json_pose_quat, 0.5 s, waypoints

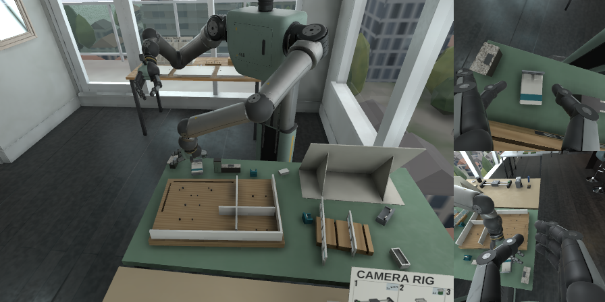R 521 -250 418, 61 60 -53, 70 -71 0, 19, tips 0 -19 145, 23 18 147, 0 18 147, -23 17 147. L 427 -119 88, -40 -43 -81, -75 67 2, 77, tips 0 48 145, 23 -96 135, 0 -46 146, -23 -103 129. Base. Camera 1057 698 868, -59 -55 -59, -67 74 -3
{"right": {"position": [0.521, -0.250, 0.418], "rotation": [0.185, -0.808, -0.331, -0.451], "gripper": 0.019, "thumb": [0.000, -0.019, 0.145], "index": [0.023, 0.018, 0.147], "middle": [0.000, 0.018, 0.147], "ring": [-0.023, 0.017, 0.147]}, "left": {"position": [0.427, -0.119, 0.088], "rotation": [0.286, 0.390, -0.867, 0.120], "gripper": 0.077, "thumb": [0.000, 0.048, 0.145], "index": [0.023, -0.096, 0.135], "middle": [0.000, -0.046, 0.146], "ring": [-0.023, -0.103, 0.129]}, "base": [0.000, 0.000, 0.000]}

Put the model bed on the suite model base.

{"right": {"rotation": [0.184, -0.808, -0.331, -0.451], "ring": [-0.023, 0.017, 0.146]}, "left": {"position": [0.427, -0.122, 0.065], "rotation": [0.288, 0.394, -0.864, 0.124], "gripper": 0.078, "index": [0.023, -0.100, 0.132], "middle": [0.000, -0.047, 0.146], "ring": [-0.023, -0.102, 0.128]}}
